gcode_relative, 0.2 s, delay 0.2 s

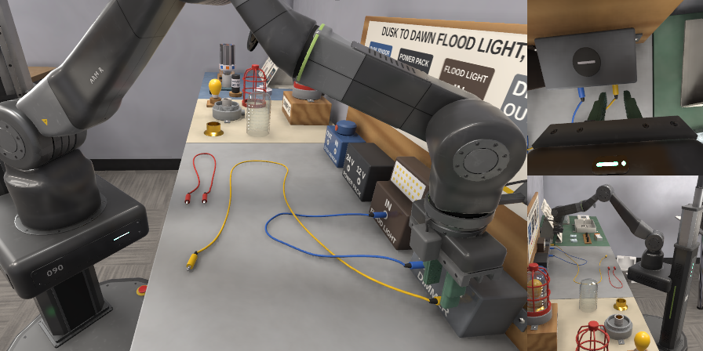R 732 235 847, 14 15 -98, 70 -71 -1, 30. Base. Camera 705 -166 1178, -52 71 -48, 79 62 5

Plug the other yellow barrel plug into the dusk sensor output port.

G91 G1 X-40.1 Y-17.1 Z8.5 A0.1 B-0.1 C-11.9 S30.4
